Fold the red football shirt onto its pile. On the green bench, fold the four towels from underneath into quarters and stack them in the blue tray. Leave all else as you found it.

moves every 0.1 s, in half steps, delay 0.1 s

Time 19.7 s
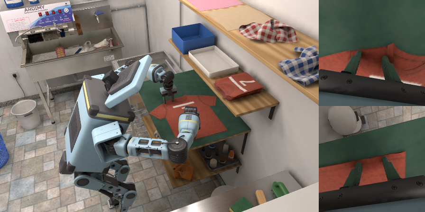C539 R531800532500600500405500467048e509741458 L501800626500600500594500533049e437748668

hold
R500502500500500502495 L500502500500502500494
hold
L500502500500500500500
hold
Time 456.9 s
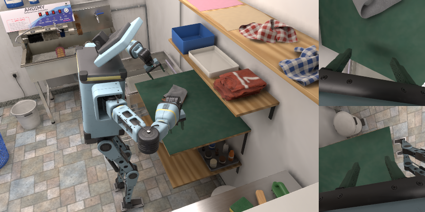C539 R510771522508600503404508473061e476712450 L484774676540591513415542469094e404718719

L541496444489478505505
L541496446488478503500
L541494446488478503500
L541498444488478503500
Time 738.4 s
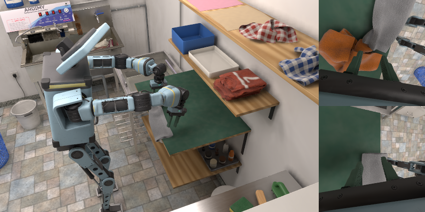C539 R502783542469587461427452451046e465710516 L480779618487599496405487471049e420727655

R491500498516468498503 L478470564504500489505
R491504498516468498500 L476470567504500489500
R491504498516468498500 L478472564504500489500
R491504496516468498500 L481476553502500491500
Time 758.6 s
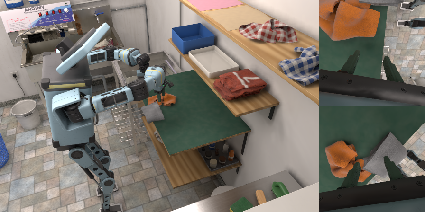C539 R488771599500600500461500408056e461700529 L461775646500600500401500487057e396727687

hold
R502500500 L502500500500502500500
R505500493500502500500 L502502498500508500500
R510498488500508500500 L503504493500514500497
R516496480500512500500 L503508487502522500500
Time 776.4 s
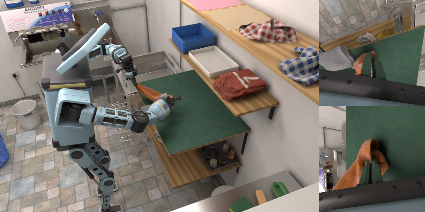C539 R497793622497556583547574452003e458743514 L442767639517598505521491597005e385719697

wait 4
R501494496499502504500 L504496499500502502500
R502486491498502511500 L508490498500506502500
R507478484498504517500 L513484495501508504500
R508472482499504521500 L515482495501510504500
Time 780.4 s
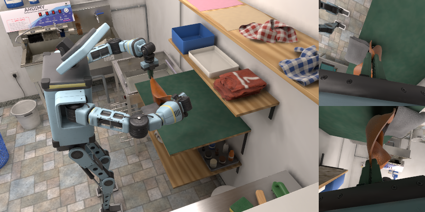C539 R506753574470546584419535452003e462720482 L473746627500600501586500550005e413706673

R502488463495510522500 L519496492500512500500
R502486463495512522500 L519496492500514500500
R500488463495512522500 L516496490500514500500
R502488463495510522500 L517496492500514500500
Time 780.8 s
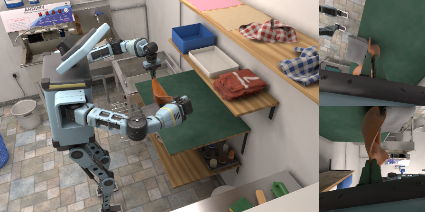C539 R506750566470544584411519458003e461718476 L477745625500600500591500541005e415705669

R502486463497510521500 L517496492500514500500
R502486465496510519500 L517496492500514500500
R502490471496508517500 L515496493500510500500
R500492480497506513500 L511498493500508498500
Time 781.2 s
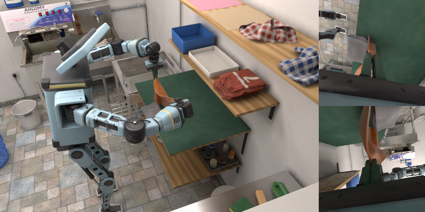C539 R507747558470543585406504465003e459717471 L480744623500600500595500532005e417704666

hold
hold
R500500500
hold
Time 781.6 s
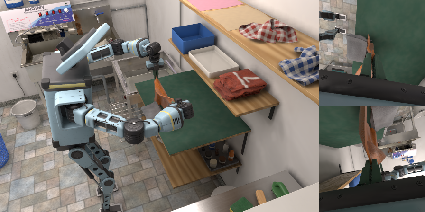C539 R506747557470542585406500467003e458716469 L481744623501600500595499530005e418704664

hold
hold
hold
hold
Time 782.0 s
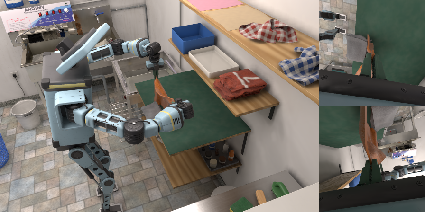C539 R507747556470542585406501467003e458716469 L481744623501600500595499530005e418704664

hold
hold
hold
hold
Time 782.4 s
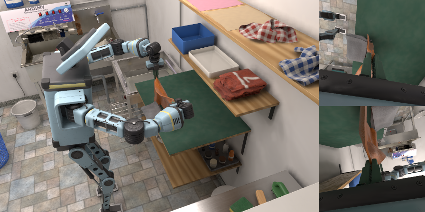C539 R507747556470542585406501467003e458716469 L481744623501600500595499530005e418704664

R500496498500502502500 L500498500
R501494496
R503488493502502502500
R502486489502502502500 L498498500
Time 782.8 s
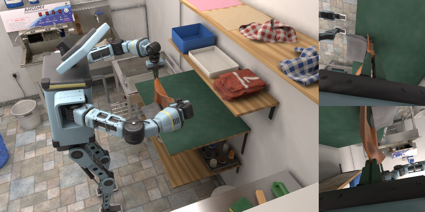C539 R507746556470542586406500467003e458716469 L481744623501600500595499530005e418704664

R500484490502502502500
R500484490504502501500 L498496500
R502486489504504501500
R502486489503504503500 L500496500
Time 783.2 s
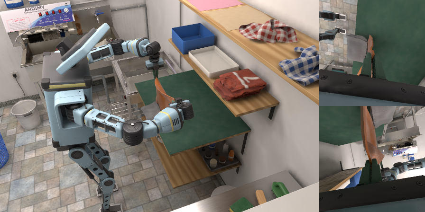C539 R507743554471539587405501469003e457715467 L481743623501600500595499530005e418704665

R500488492502502502500 L500498500500500502500
R501492494
R501496496
hold
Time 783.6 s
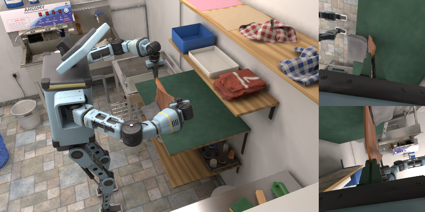C539 R507741552472538588405500470003e456715465 L481743623500600500595500530005e418704664

hold
hold
hold
hold
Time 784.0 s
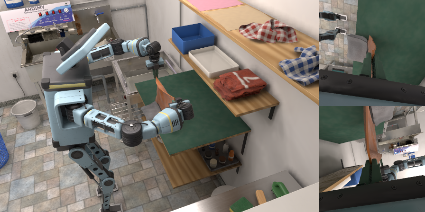C539 R507740552472538588405500470003e456715465 L481743623500600500595500530005e418704664

hold
hold
hold
hold
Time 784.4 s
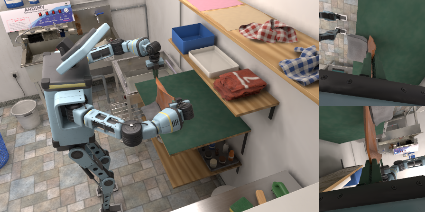C539 R507740552472538588405500470003e456715465 L481743623500600500595500530005e418704664

hold
R494502499 L494500499
R487506497 L487502497
R480508494500502502500 L482504494
R475510491 L478504493
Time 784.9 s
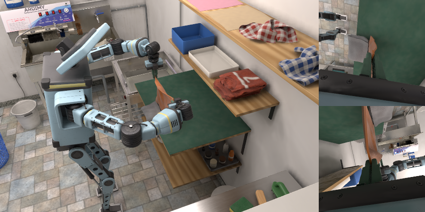C539 R505741552472538588405500470003e455715463 L479743622500600500595500530005e418704665

R475510489 L476504493
R474512492 L476506493
R474514494 L478508495
R476514493500498500500 L478510495
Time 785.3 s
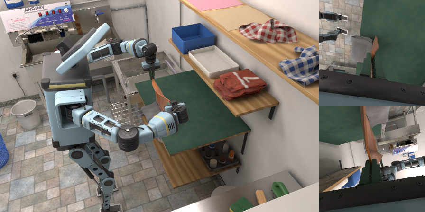C539 R499743550473537589404500471003e452716458 L474744621500600500595500530005e416705668

R476514493502498498500 L478510493498500502500
R478518493 L478512493
R478520493502500498500 L480512492498500502500
R478518493501498496500 L480514492499502504500
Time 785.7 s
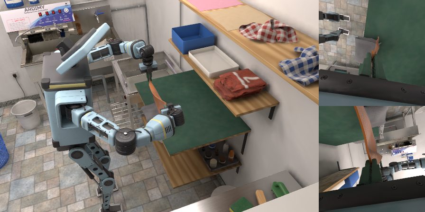C539 R494747548472537589405502470003e449717454 L469747619499600500595501530005e415707670

R478518493 L480516494
R478520493500498498500 L480516494499500504500
R478520493502500498500 L480514494
R478520493501500496500 L480514494498500502500
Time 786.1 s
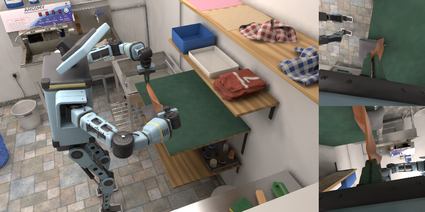C539 R489751547472537588405504468003e446719451 L465750618496600499595504530005e414709672

R478520493 L480516494498500502500
R478518495501498496500 L480516494499500504500
R478520495e492498490 L480516494
R480520492502498498500 L482516494
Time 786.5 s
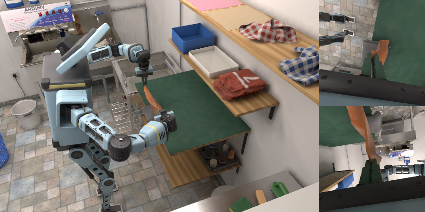C539 R484755546472537589406507467003e443720448 L461753617494600498595506530005e413711673

R480520492501498496500 L482518494498500502500
R478522493 L483518496499500504500
R478520493499500496500 L483518496
R480520494501498496500 L482516494498500502500
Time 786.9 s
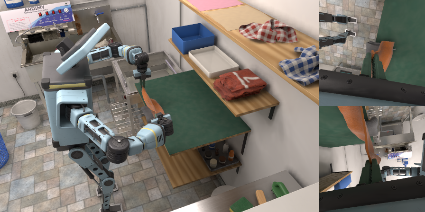C539 R480760544472538588406510467003e441720445 L457757615492600498595508530005e412714674

R480520494 L480518494498500502500
R480520494502500498500 L482518494
R484516493501500496500 L487514497500500502500
R487512497 L489510496
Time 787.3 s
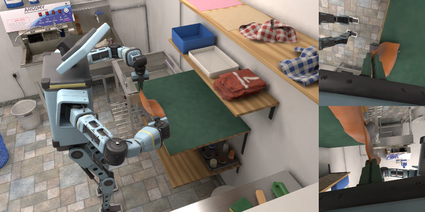C539 R475764543473537589407512466003e439721443 L453761614491600497595509530005e411716675

L496504499498500502500
R498502498
L500500500
R500500500
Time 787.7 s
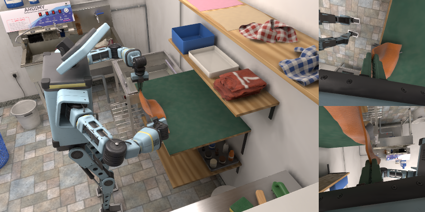C539 R474765542473538589407513466003e438721442 L452762614490599497595510530005e410717676

hold
hold
hold
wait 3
R498506500498502502500 L500504500502500498500
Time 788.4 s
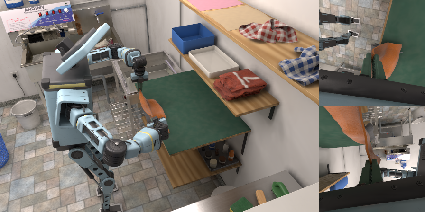C539 R474765543473538589407513466003e438721442 L452762614490599497595510530005e410717676

R496514499495504507500 L500510500501500496500
R494522499493506514500 L498516500503500493500
R494526499489508517500 L498520502502500491500
R494528499488510519500 L500522502502500491500
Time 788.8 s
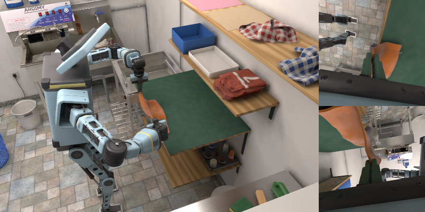C539 R473768543473539588405505469003e438722442 L452764614494600499595506530005e410718676

R496524501488510519500 L502522502502500491500
R500522502488510519500 L504520501
R504520501488510519500 L507518503500500502500
R509518502488512519500 L509514504499500506500
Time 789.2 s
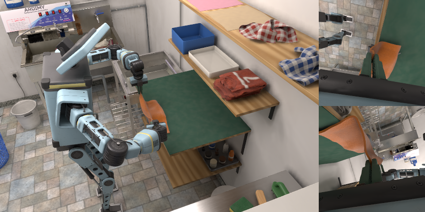C539 R473774543473543586404489476003e438722443 L453769614499600500595501530005e409720677

R511518504488512519500 L511512504498500509500
R511516504488512519500 L511512504496500509500
R511516504487510517500 L511512504496500509500
R511514504487510517500 L513510505496500509500
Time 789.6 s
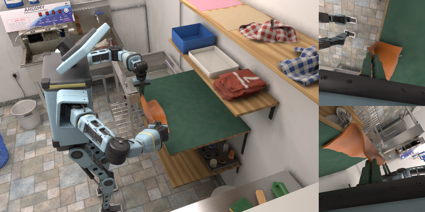C539 R475777543474547584405473486003e440722445 L455772615492600498595508530005e410721676

R512514506488512519500 L513510505498500511500
R513516505490512519500 L513512503498500511500
R513516505489512517500 L513514503496502509500
R513514503489514517500 L513514505496500509500
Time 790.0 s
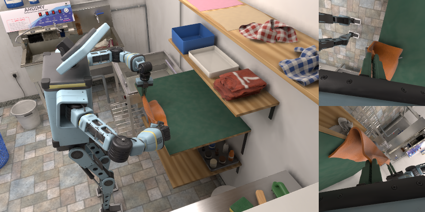C539 R478781544474551582408460496003e443722448 L458774616484599496594516530005e411723673

R513514505490514519500 L516514507498500509500
R513514505490512519500 L518514506498500509500
R515514505489512517500 L518516506496500509500
R513514505489514517500 L517516504496500509500
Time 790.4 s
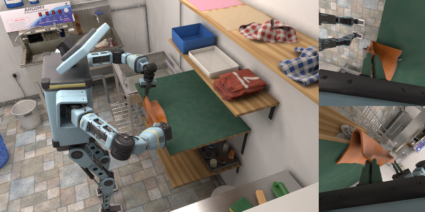C539 R481784545475554580415448508003e446722451 L461777618478597493593523529005e413724670

R513514505490514519500 L518516506498500511500
R513514505490514519500 L518514506498500511500
R515514505489514517500 L518516506498500509500
R515514505489514517500 L518516506498500509500
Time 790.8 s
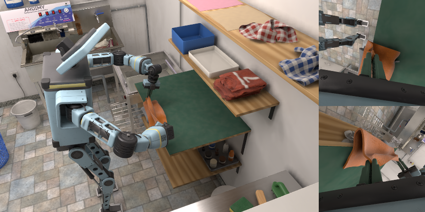C539 R484787547476557579424439521003e448722454 L465781619470595491591531529005e416725665

R513514505489514517500 L518516506498500509500
R514514507489514517500 L518516506498500509500
R515514505489514517500 L518514506498500509500
R513514505489514517500 L518514506498500509500
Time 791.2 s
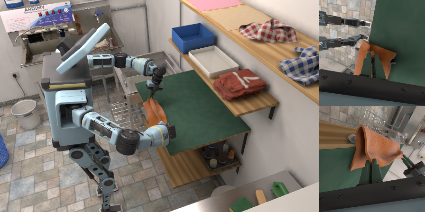C539 R487790548476560576435432533003e451721457 L469784620464593489588538528005e419727659

R513514505489514515500 L517514504497500507500
R511512504490512512500 L513512505497500507500
R509508502494508510500 L509508504
R504502501497504505500 L506504501498500502500
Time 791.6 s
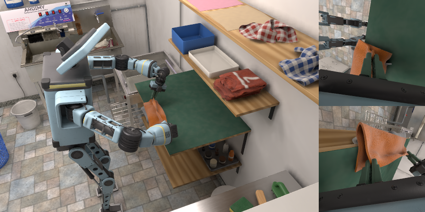C539 R489793549477563574445429544003e453721461 L472787621459590487586543527005e422727652

L502502500
R500500500
hold
hold
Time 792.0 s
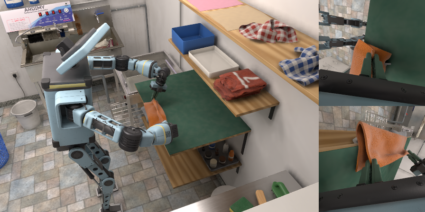C539 R490793549477563574446428545003e454721462 L473787621458590487586544527005e422727650

hold
R504502501499504504500 L504502501
R508504500497506507500 L509506502
R510504500496508509500 L511508502502500498500
R508502500496508509500 L509506502
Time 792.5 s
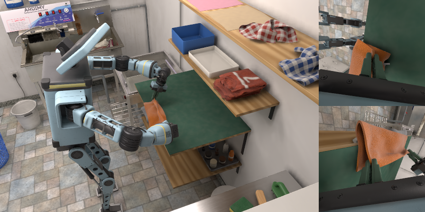C539 R491793549477563574449427546003e454721463 L473788622458590487586544527005e423727649

R509502502495508507500 L509506502
R509502502495506507500 L509506502500500500509
R506502501497504505500 L509502502
L509498502500500498523
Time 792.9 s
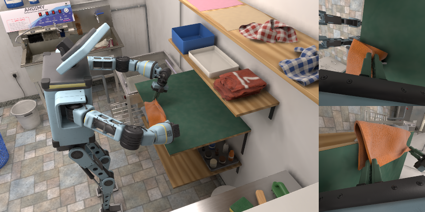C539 R492794549477564573456426551003e455721464 L475789622459591487586542527005e424727646

L511494504
L513494505500500500514
L515494505
L513494503
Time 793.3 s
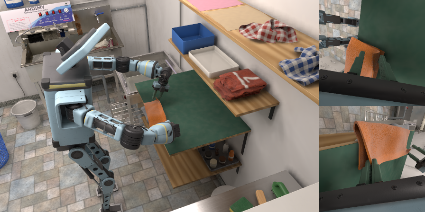C539 R493794549477565573457426552003e455721465 L478788623460591487587542527042e425726642

L509496502
hold
hold
R500500498498502500500 L499490504503500495500
